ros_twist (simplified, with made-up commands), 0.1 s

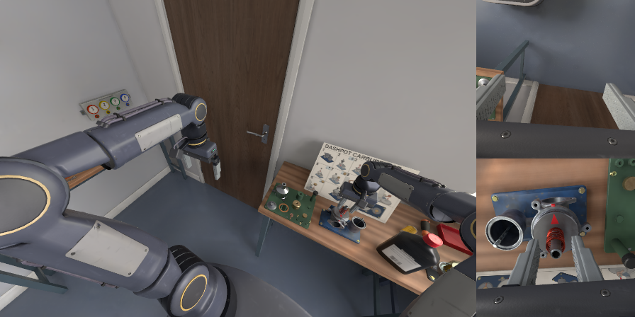R 564 -218 132, 0 0 -100, 8 100 0, 35. L 331 314 338, 0 0 -100, 0 100 0, 110. Base. Camera 48 37 742, 66 32 -68, 44 -90 0

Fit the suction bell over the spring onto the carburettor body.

right_twist: {linear: {x: 0.004, y: 0.103, z: 0.174}, angular: {x: 0.00, y: 0.03, z: -0.17}}
right_gripper: {position: 0.035}
left_twist: {linear: {x: 0.000, y: 0.000, z: 0.000}, angular: {x: 0.00, y: 0.00, z: 0.00}}
left_gripper: {position: 0.110}
cmd_vel: {linear: {x: 0.000, y: 0.000}, angular: {z: 0.00}}
